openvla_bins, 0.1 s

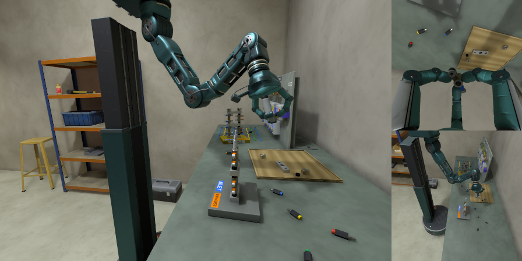R 253 -34 587, 44 86 28, 39 -45 80, 20, tips 0 -19 136, 16 9 136, -15 9 135. Base. Camera 342, -3 -98 -20

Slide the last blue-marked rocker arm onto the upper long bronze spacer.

115 126 127 120 104 133 30 128 128 128 128 128 128 128 128 128 128 128 128
